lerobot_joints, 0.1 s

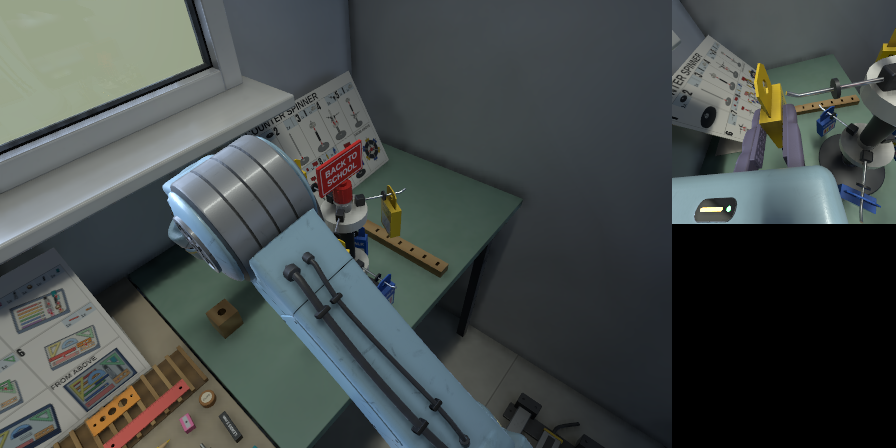R joints -5 44 -11 93 -105 90 -71, 613 -214 284, -2 -98 -18, -100 2 -1, 18. Torso joints 465. Base. Camera 128 137 738, 53 -49 -69, -73 -68 -8
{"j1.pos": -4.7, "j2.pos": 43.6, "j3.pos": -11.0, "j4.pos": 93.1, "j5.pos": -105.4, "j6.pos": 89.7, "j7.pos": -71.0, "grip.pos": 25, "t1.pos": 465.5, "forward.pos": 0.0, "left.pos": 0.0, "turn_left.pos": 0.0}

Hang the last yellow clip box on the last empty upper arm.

{"j1.pos": -4.8, "j2.pos": 43.3, "j3.pos": -11.2, "j4.pos": 94.6, "j5.pos": -105.5, "j6.pos": 89.8, "j7.pos": -69.9, "grip.pos": 0, "t1.pos": 465.5, "forward.pos": 0.0, "left.pos": 0.0, "turn_left.pos": 0.0}
